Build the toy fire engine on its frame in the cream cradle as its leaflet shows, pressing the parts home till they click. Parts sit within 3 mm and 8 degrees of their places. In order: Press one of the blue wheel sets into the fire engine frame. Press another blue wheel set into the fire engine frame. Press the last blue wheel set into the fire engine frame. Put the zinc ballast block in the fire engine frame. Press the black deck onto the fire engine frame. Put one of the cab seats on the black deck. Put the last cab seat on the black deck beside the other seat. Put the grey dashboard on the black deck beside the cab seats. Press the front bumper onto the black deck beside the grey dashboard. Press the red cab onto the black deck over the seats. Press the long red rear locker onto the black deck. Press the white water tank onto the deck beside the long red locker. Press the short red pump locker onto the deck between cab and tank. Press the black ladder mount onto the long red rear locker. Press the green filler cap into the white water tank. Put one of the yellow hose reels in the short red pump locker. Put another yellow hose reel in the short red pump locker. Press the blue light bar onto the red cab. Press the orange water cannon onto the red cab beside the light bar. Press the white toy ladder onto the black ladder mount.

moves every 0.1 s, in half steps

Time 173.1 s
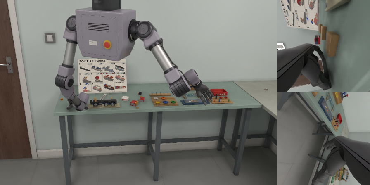C523 R616687649547576455536530588096t515488623i526605624m505606625r484606622l460602603e557629575 L369733723421562504504511401029t516484609i524424610m505455563r488457556l472460550e389649641

Lt501497500i500502500
L502500499t500501500i500499500
L502498499
Lt500501500
Lt500501500i500499501
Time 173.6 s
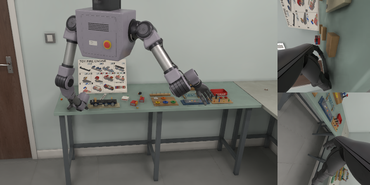C523 R616687649547576455536530588096t515488623i526605624m505606625r484606622l460602603e557629575 L370733723422562504504511401032t516485609i524423610m505455563r488457556l472460550e390649641

Lt500503501i500498503
Lt500505504i500495507m500501502r500501502l500501502
Lt500503504i500496505m500502506r500501505l501502505
Lt500502504i500499502m500502507r500501505l501503506
Lt500500502i500500499m500501507r500501505l500502505
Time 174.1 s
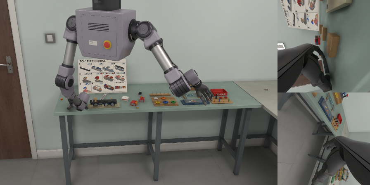C523 R616687649547576455536530588096t515488623i526605624m505606625r484606622l460602603e557629575 L370732723422562504504511401037t515489613i524418616m505457568r488458560l473462555e390649640

L500500500m500500506r500501505l500500504
L500490500499500498500r500501504l500500503
L498478499498500494500r500501503
L496472499499500482500m500500501l500500501
L496474499499498467500
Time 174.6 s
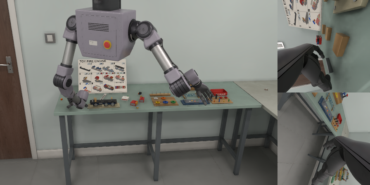C523 R616687649547576455536530588096t515488623i526605624m505606625r484606622l460602603e557629575 L370729723424565503505510401037t515489614i524418615m505457574r489460565l473463559e387648637

L496480499498498451500
L496488499497498440500
L494492500498500436500
L494496502498498436500
L494500500499498438500
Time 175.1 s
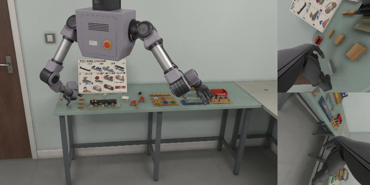C523 R616687649547576455536530588096t515488623i526605624m505606625r484606622l460602603e557629575 L370727722464593501509505401037t515489614i524418615m505457574r489460566l473462559e369638632

L496504499499498446500
L498508499498498463500
L498512499498500480500
L500512500499500490500
L498506501501500496500
